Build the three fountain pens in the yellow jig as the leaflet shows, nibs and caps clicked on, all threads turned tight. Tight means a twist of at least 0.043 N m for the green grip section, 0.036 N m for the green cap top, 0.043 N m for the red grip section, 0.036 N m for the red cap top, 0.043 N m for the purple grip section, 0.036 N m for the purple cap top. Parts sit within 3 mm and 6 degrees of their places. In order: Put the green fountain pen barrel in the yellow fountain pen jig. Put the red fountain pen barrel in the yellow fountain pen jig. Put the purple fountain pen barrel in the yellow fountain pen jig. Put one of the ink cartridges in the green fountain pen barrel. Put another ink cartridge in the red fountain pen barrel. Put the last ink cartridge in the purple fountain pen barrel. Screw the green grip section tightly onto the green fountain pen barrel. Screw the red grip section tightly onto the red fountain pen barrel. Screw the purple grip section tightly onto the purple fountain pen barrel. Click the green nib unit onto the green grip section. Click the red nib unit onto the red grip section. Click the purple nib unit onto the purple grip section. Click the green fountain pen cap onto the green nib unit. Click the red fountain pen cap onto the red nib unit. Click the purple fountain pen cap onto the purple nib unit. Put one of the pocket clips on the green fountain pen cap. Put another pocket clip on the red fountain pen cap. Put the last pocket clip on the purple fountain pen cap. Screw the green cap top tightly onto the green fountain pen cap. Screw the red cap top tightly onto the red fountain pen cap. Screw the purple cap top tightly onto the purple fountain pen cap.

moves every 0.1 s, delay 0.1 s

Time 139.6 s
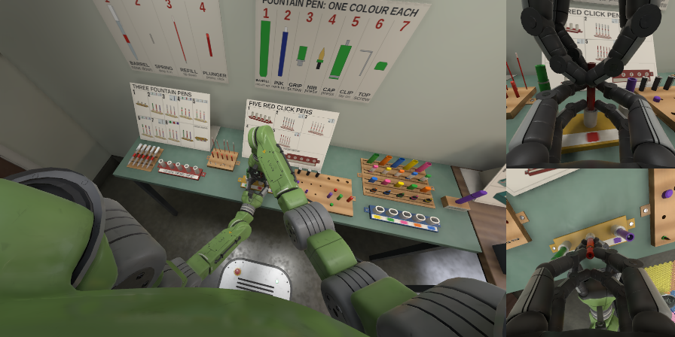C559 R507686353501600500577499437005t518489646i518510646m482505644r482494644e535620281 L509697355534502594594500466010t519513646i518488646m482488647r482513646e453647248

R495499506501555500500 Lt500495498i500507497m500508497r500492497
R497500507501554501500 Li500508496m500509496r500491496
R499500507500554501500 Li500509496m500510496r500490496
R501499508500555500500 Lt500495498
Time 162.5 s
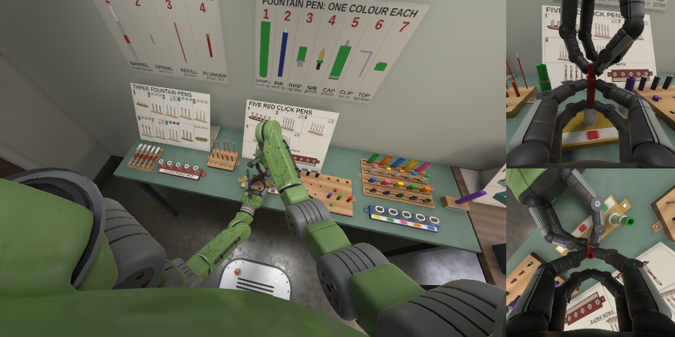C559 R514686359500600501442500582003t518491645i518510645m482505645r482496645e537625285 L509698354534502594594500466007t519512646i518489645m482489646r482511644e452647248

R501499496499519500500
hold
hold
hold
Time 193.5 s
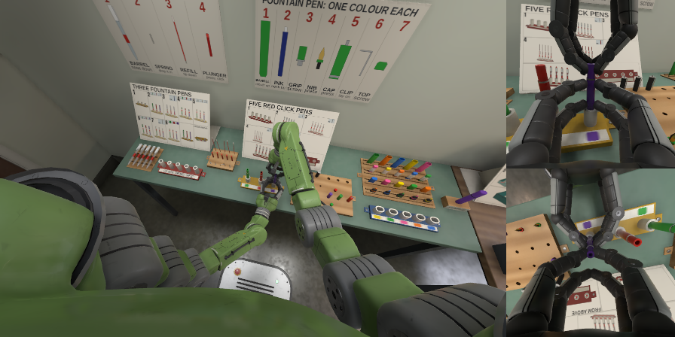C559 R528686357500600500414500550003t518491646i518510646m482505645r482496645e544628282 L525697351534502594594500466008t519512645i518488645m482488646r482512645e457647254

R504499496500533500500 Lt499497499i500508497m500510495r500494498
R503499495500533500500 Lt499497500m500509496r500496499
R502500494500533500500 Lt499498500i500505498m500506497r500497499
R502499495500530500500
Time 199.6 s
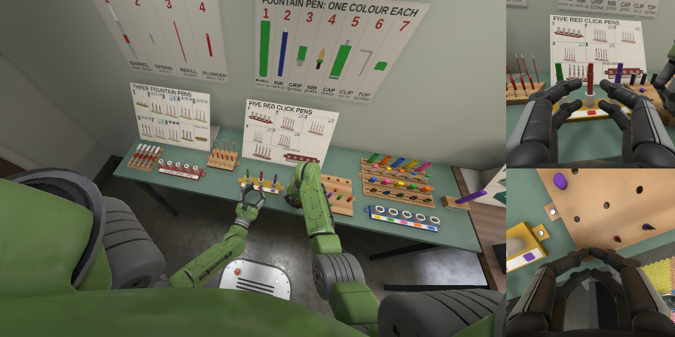C559 R547705330500600500584500446002t518491647i518508647m482506646r482494646e552632254 L504695340534502594594500466025t518520647i518479646m482480646r482521647e442645238

hold
hold
hold
R500492499
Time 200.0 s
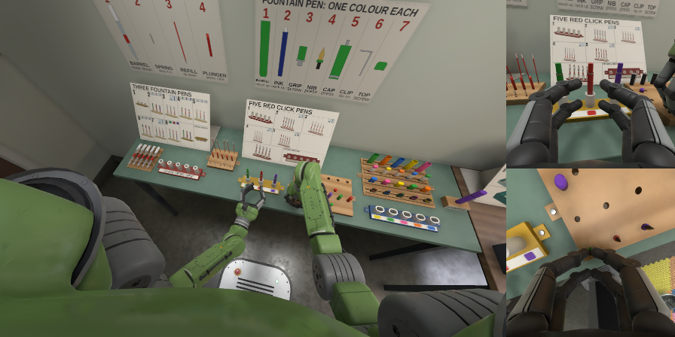C559 R547704330500600500584499446002t518491647i518508647m482506646r482494646e552632254 L504695340534502594594500466025t518520647i518479646m482480646r482521647e442645238

R498483499
R492474503
R484468507
R471468513
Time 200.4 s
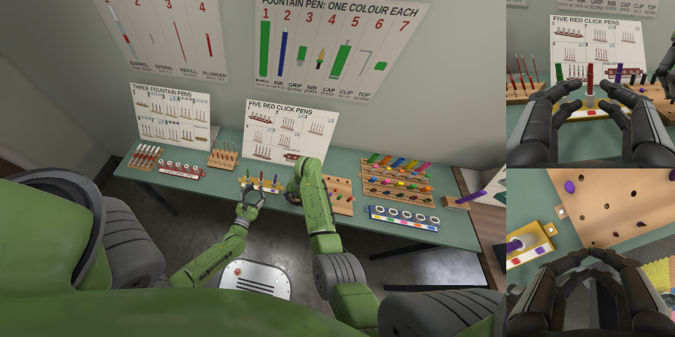C559 R544694332500600500584500446002t518491647i518508647m482506646r482494646e551630255 L504695340534502594594500466025t518520647i518479646m482480646r482521647e442645238

R459473518
R453478522
R452481522500500501500
R452481522
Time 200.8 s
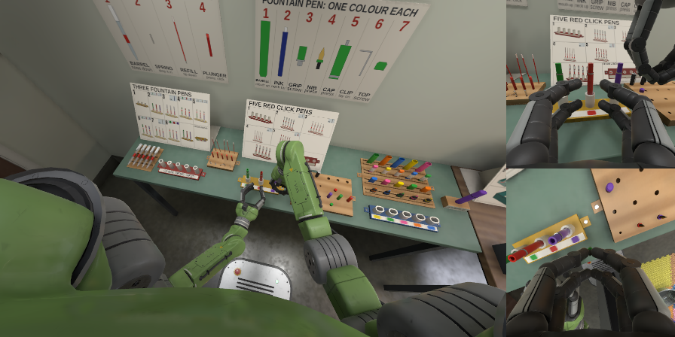C559 R528686339501600500584499445002t518491647i518508647m482506646r482494646e547626263 L504695340534502594594500466025t518520647i518479646m482480646r482521647e442645238

R452481522
R453481521
R453482520
R456486520
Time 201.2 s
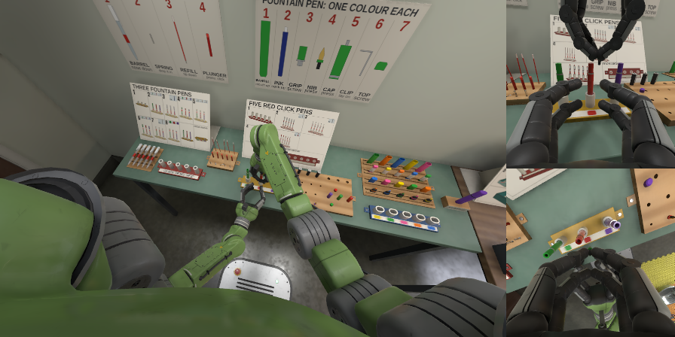C559 R504677350501600499584499446002t518491647i518508647m482506646r482494646e534617279 L504695340534502594594500466025t518520647i518479646m482480646r482521647e442645238

R461491517
R473499512
R485506507
R494507502
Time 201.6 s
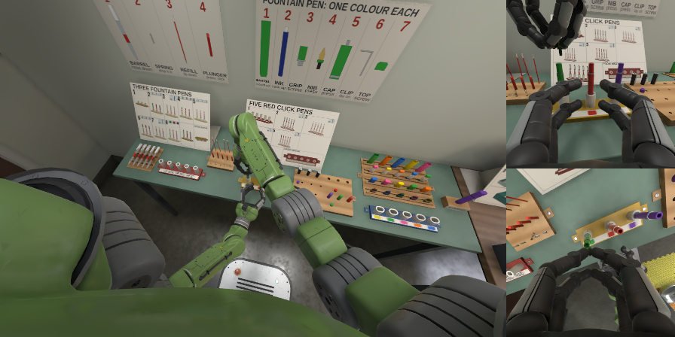C559 R492676355501600499584499446002t518491647i518508647m482506646r482494646e527612286 L504695340534502594594500466025t518520647i518479646m482480646r482521647e442645238

R500504500
hold
R501500499
hold
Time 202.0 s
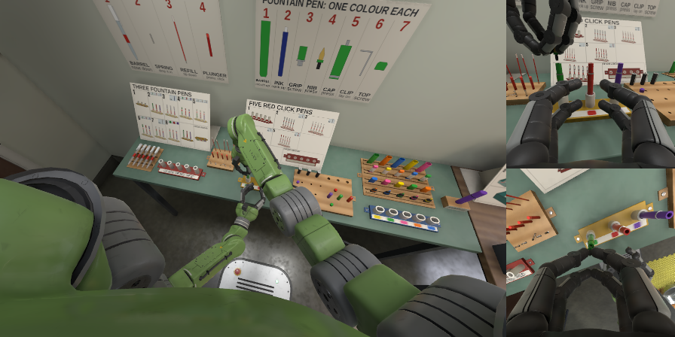C559 R491677355500600500584500446002t518491647i518508647m482506646r482494646e526612287 L504695340534502594594500466025t518520647i518479646m482480646r482521647e442645238

hold
hold
R502501498
R502503498
R502507499
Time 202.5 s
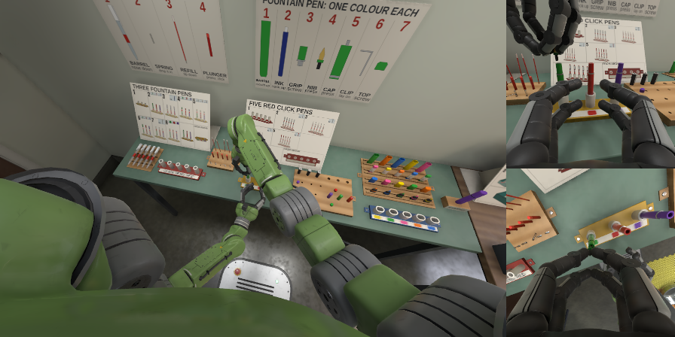C559 R491678355500600500584500446002t518491647i518508647m482506646r482494646e527613287 L504695340534502594594500466025t518520647i518479646m482480646r482521647e442645238

R501509499
R501507499
hold
hold
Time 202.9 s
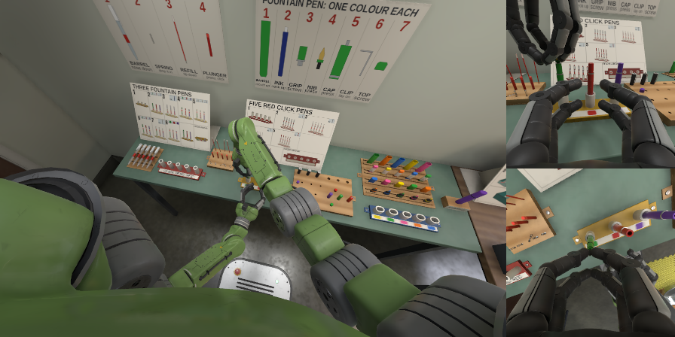C559 R491681355500600500584500446002t518491647i518508647m482506646r482494646e527614287 L504695340534502594594500466025t518520647i518479646m482480646r482521647e442645238

hold
R501502498
R501504499
R501506499
R501509498
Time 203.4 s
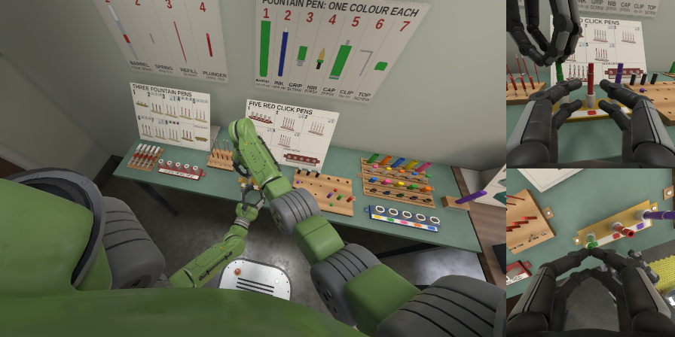C559 R491682356500600500584500446001t518491647i518508647m482506646r482494646e527614287 L504695340534502594594500466025t518520647i518479646m482480646r482521647e442645238

R501511497
R502512497
R502512497
R502511497
